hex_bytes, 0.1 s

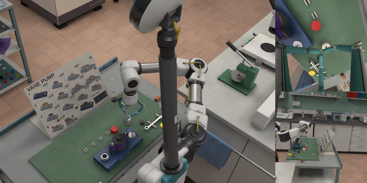R 14 1311 1076, 0 100 1, 22 -1 97, 9, tips 0 -11 167, 10 6 168, -9 6 168. Camera 1375, 3 72 70, 100 -5 0

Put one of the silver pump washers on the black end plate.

7EE70376D800800800F79800800800800800800800800800
